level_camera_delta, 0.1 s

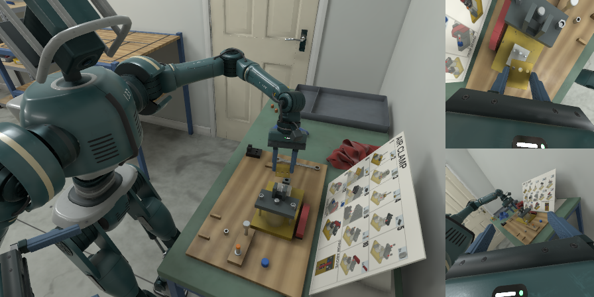R -235 393 231, 84 7 53, 49 30 -82, 110. L 174 560 644, -7 95 -29, -98 -2 18, 43. Base. Camera 1542, -2 60 80, 100 3 0

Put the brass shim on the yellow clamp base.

R500500500 L501504473495522499490 B500500500
